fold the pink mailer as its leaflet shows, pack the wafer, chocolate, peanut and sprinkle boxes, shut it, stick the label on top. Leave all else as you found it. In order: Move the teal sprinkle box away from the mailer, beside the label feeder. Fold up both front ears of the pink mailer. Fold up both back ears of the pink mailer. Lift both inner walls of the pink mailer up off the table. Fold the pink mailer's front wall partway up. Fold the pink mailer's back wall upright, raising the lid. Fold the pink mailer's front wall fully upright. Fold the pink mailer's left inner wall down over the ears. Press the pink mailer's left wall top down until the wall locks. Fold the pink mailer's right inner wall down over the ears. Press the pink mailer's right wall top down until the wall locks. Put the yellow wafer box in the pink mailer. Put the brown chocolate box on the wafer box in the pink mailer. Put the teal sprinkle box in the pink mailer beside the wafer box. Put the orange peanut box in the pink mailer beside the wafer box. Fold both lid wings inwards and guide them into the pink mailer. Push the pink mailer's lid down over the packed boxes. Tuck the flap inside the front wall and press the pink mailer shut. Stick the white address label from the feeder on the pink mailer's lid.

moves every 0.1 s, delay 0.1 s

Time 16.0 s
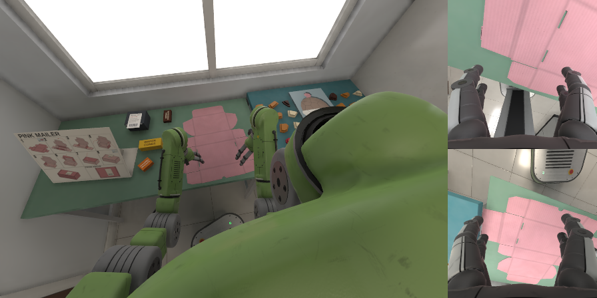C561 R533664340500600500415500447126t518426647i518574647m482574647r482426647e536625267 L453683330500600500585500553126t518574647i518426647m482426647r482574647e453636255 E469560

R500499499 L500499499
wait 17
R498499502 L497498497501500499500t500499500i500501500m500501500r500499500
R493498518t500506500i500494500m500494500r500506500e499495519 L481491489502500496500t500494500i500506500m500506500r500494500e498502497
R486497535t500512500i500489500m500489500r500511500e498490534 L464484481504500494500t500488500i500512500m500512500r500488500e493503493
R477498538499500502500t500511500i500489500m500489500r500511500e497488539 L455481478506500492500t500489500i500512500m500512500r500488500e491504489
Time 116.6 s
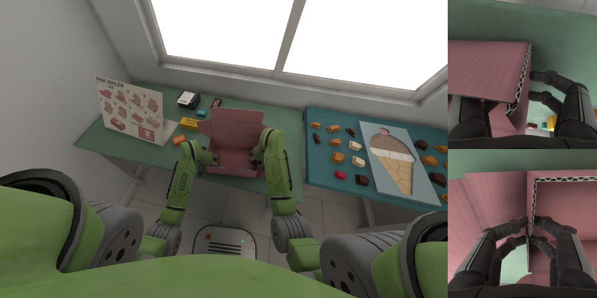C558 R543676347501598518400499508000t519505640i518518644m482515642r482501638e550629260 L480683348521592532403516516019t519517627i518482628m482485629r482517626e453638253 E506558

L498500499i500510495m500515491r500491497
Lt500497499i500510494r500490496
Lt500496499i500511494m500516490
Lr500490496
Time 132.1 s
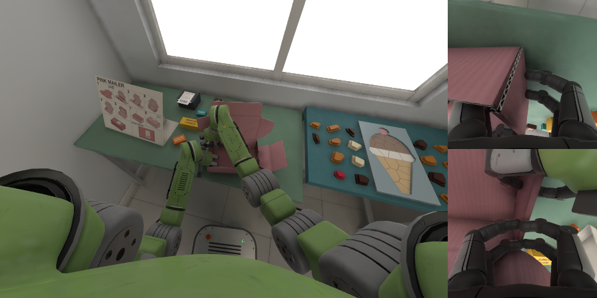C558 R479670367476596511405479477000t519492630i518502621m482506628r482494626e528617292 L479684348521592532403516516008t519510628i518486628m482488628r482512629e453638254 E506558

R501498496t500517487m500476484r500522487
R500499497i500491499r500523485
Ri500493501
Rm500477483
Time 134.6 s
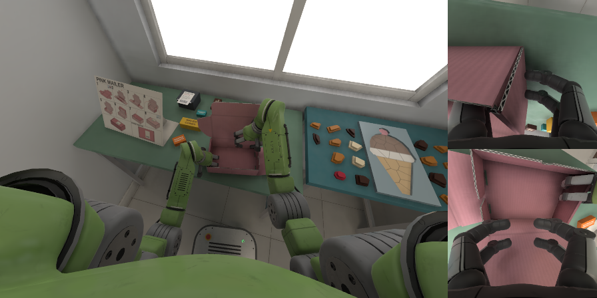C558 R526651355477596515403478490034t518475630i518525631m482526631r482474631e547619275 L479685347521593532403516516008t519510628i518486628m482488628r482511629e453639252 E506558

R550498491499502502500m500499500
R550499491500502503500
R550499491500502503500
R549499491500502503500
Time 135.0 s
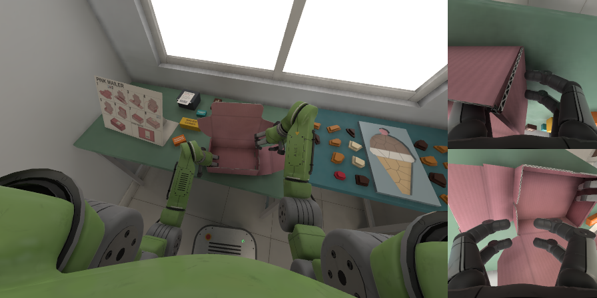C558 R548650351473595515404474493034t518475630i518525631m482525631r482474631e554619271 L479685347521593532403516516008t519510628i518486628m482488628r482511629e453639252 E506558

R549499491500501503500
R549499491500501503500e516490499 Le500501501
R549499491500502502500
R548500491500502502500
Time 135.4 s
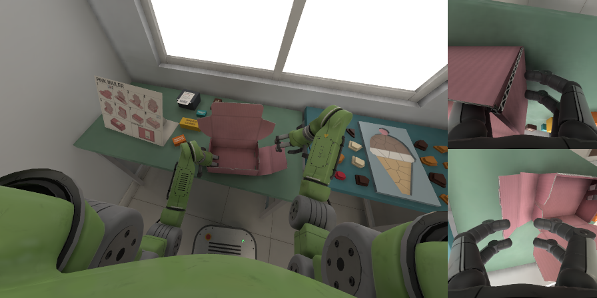C558 R569650348468593516405468495034t518475630i518525631m482525631r482474631e561617270 L479685347521593532403516516008t519510628i518486628m482488628r482511629e453639252 E506558

R545502492501502503500
R534510493501501503500
R522520495501500502500
R509530497501500502500
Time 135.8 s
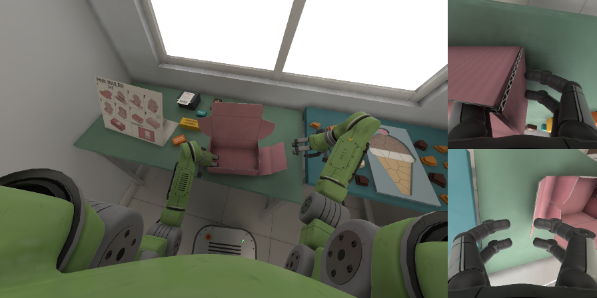C558 R586653346464592517407464497034t518475630i518525631m482525631r482474631e569615272 L479685347521593532403516516008t519510628i518486628m482488628r482511629e453639252 E506558

R501536499502500503500
R497539499502500503500
R496538499502500502500
R497525499502500501500
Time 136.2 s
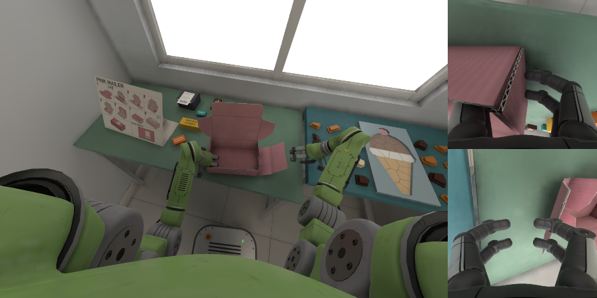C558 R587669346459589519409459496034t518475630i518525631m482525631r482474631e570621270 L479685347521593532403516516008t519510628i518486628m482488628r482511629e453639252 E506558

hold
hold
R499499499
hold
hold
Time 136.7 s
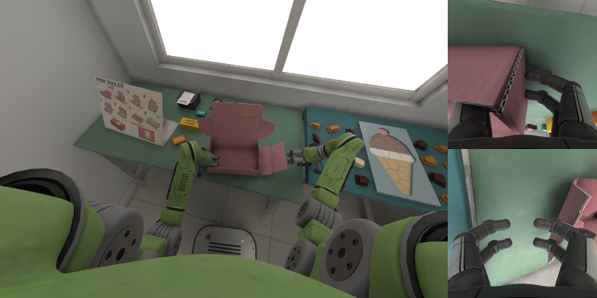C558 R587674346459589520409459495034t518475630i518525631m482525631r482474631e570624269 L479685347521593532403516516008t519510628i518486628m482488628r482511629e453639252 E506558

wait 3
R493505496500501500500t500494500i500506500m500506500r500494500
R486508493t500490505i500511505m500510505r500490505
R483498495500501500500t500491504
R483484498m500506504
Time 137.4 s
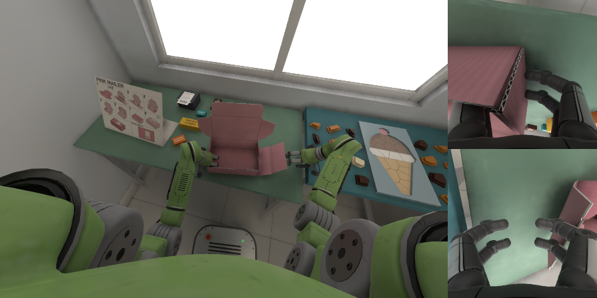C558 R584676344459589520409459496043t518470631i518529632m482530632r482470632e567625267 L479685347521593532403516516008t519510628i518486628m482488628r482511629e453639252 E506558

R482479500
R480479501
R479480501
R477482501
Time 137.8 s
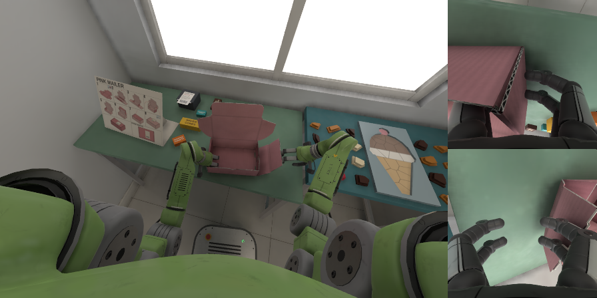C558 R576668344459589521409459497054t518465634i518535635m482535636r482465636e564625265 L479685347521593532403516516008t519510628i518486628m482488628r482511629e453639253 E506558

R475484502t500500501
R474486502
R473488501t500499501
R472491501
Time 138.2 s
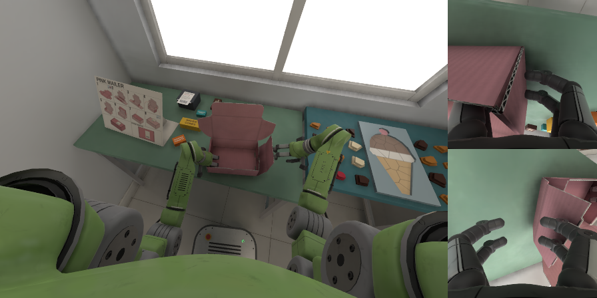C558 R566661345459589521409459497054t518465635i518535635m482535636r482465636e561624264 L479685347521593532403516516008t519510628i518486628m482488628r482511629e453639253 E506558

R472494501501500501500
R472497501
R471499501
R471501502
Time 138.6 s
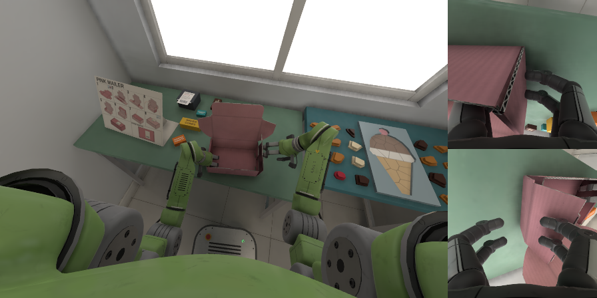C558 R554659345459589521409459497055t518464636i518535635m482535636r482465636e557625262 L479685348521593532403516516008t519510628i518486628m482488628r482511629e453639253 E506558

R472504502
R473508501
R476512501500500499500
R478517500500500498500i500503501
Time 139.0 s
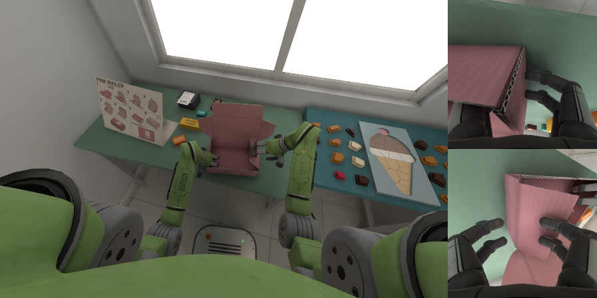C558 R542661346459589521409459497054t518464636i518534635m482535636r482465636e554627260 L479685348521593532403516516008t519510628i518486628m482488628r482511629e453639253 E506558

R483521500500501496500 Lt500499500
R488521500500501495500i500505502
R493514499500501497500
hold
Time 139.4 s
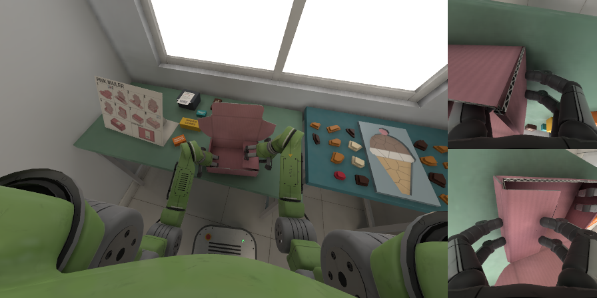C558 R535669347464591521407464497056t518463636i518535635m482535636r482463635e552630259 L479685348521593532403516516008t519510628i518486628m482488628r482512629e453639253 E506558

R498503499500500500500t501502500
Rt501503500r500503500
Ri500498499m500499498
R499506498500501496500t500502500i500494495m500495495
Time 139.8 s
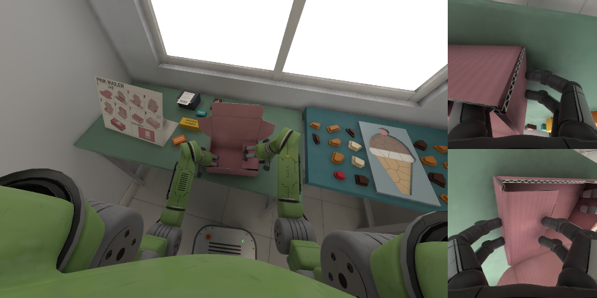C558 R534670347465591521406465498059t519463636i518537636m482535636r482462635e552630259 L479685348521593532403516516008t519510629i518486628m482488628r482512629e453639253 E506558

R502511497499502492500
R504513497499502490500i500498500m500496497r500502500
R505513497499502489500m500496499
R504511498499502489500m500495500
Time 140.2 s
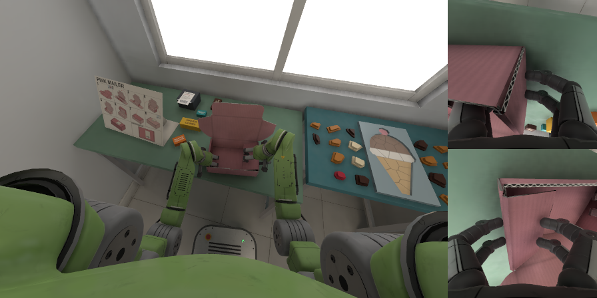C558 R536674346475595521403475500054t519464636i518534632m482531631r482464635e551631258 L479685348521593532403516516008t519510628i518486628m482488628r482511629e453639253 E506558

R504510499500502490500m500495500
R504509499501502491500m500495500
R503509498501502492500m500495500
R503508498501501494500t500504498i500495499m500497499r500505499
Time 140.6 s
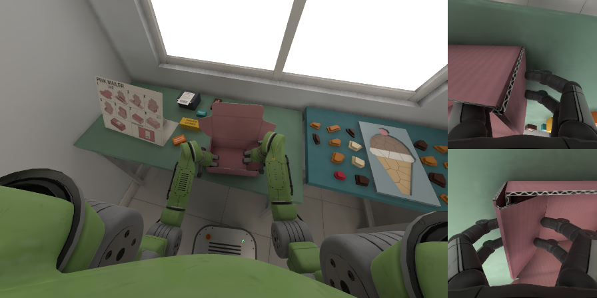C558 R538678346490597522401489503055t519464635i518536634m482526631r482464635e550631257 L479685348521593532403516516008t519510628i518486628m482488628r482511629e453639253 E506558

R503508498502501495500t500506497i500492498m500495498r500508498
R503507497503501496500t500506497
R503506497503501497500t500503498i500495498m500496499
R503504497503500499500r500502499
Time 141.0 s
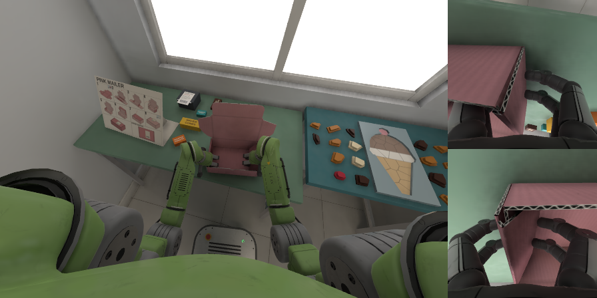C558 R539682345498597525400497505043t519470633i518529633m482522629r482470634e550632254 L479685347521593532403516516008t519510628i518486628m482488628r482511629e453639253 E506558

R503503497503499501500t500502497i500498496m500496499r500503496
R504501497503499503500t500505497i500495496m500493499r500506495
R504500498503499504500t500506498i500493497m500491499r500507496
R503499498503499505500t500505499m500491498
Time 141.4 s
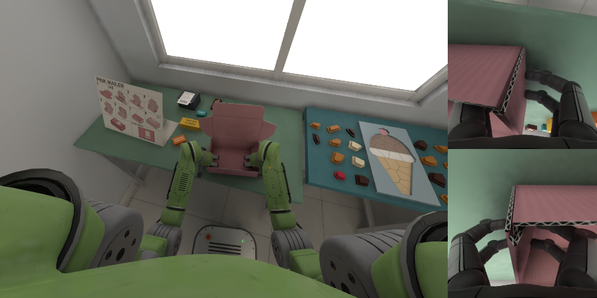C558 R540683345497596529400496504037t519473630i518525629m482520629r482474630e550633251 L479685348521593532403516516008t519510628i518486628m482487628r482510629e453639253 E506558

R502498498503499505500t500505499i500494499m500491497r500505498
R501498499503498505500t500505499i500494499m500490497r500505499 Li500501500m500504499r500498499
R501498500503498505500t500505499i500493498m500489496r500506498 Lm500504499r500497499
R501498499503499504500t500505499i500493498m500488496r500506499
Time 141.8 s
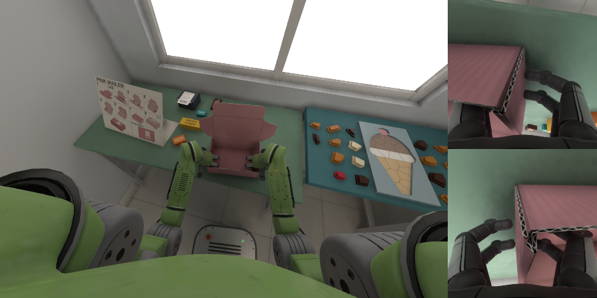C558 R540683344489594532401488501024t519480628i518519628m482515629r482481628e551634248 L480685348521593532403516516008t519510628i518486628m482487629r482509628e453639253 E506558

R501499499502499503500t500505499i500492498m500488495r500507498
R501501499t500505499i500492497m500488494r500508498
R501501500i500492497m500488493r500509497
Rt500504498i500492496m500487492 L499500499
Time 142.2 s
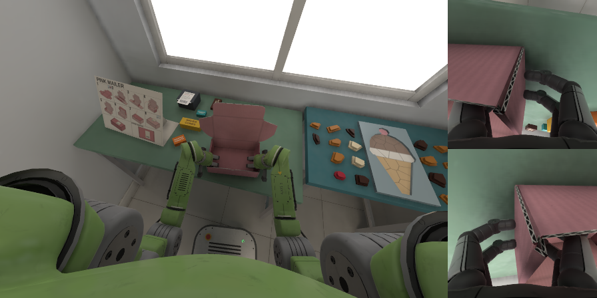C558 R540683344485593534401484499015t519484628i518515628m482511630r482483628e551635246 L479685348521593532403516516008t519510628i518485629m482486629r482509629e453639253 E506558

R500500499t500504498i500492496m500486492r500510496
R500500499i500491495m500486491
Rt500505498i500491495m500485491r500511495
Ri500490494m500485490
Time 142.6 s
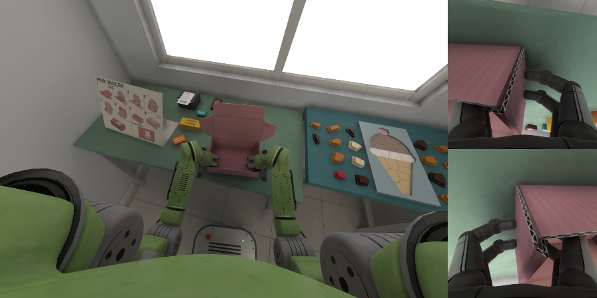C558 R541684344485593534401484500013t519485628i518514628m482511630r482484628e551635246 L479685348521593532403516516008t519510628i518485629m482486629r482509629e453639253 E506558

Rt500506497r500512494
Ri500490494m500484489r500513494
Ri500489493m500483488
Rt500506497i500489493r500514493
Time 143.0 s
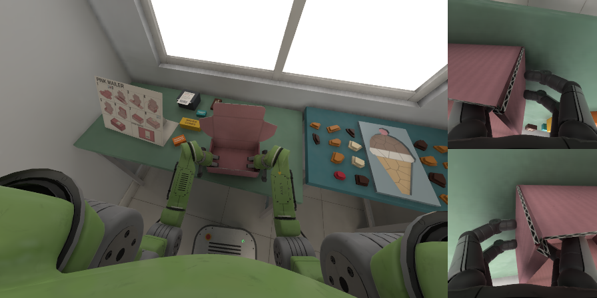C558 R541684344485593534401484500012t519486627i518513628m482510630r482484627e551635246 L479685348521593532403516516008t519510628i518485629m482486629r482509629e453639253 E506558

Rt500507497i500488493m500482488
Ri500488492m500482487r500515492
Rt499507496i500487492m500481486
Rt499508496i500487491r500516491
